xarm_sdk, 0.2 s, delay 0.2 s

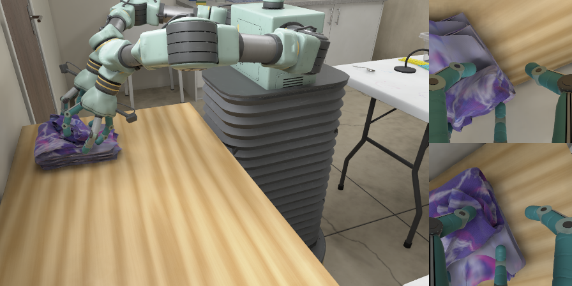R 634 -91 78, 50 0 -87, -73 -53 -42, 77, tips 0 -46 146, 40 23 147, -40 24 146. L 621 86 79, 50 1 -87, -4 100 -1, 78, tips 0 47 147, 41 -23 147, -41 -24 147. Base. Camera 582 949 509, -31 -82 -49, -93 36 0
right.set_servo_cartesian([634.1, -91.2, 77.7, -154.1, -15.2, -61.3])
right.set_gripper_position(460)
right.move_thumb(0.0, -46.3, 146.4)
right.move_index(40.2, 23.4, 146.6)
right.move_middle(-40.1, 23.7, 146.5)
left.set_servo_cartesian([621.2, 85.5, 79.3, -179.1, 29.8, -177.5])
left.set_gripper_position(466)
left.move_thumb(0.0, 47.0, 147.0)
left.move_index(40.5, -23.2, 146.7)
left.move_middle(-40.7, -23.8, 146.8)
base.move(0.0, 0.0, 0.0)

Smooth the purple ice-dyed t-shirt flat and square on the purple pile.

right.set_servo_cartesian([633.8, -94.0, 77.9, -155.3, -14.3, -61.5])
right.set_gripper_position(459)
right.move_thumb(0.0, -46.2, 146.4)
right.move_index(40.9, 23.5, 146.8)
right.move_middle(-40.3, 24.1, 146.5)
left.set_servo_cartesian([620.8, 88.1, 79.2, -179.2, 28.4, -178.2])
left.move_thumb(0.0, 47.2, 146.7)
left.move_index(40.9, -23.7, 146.4)
left.move_middle(-41.1, -23.9, 146.3)
base.move(0.0, -0.1, 0.0)
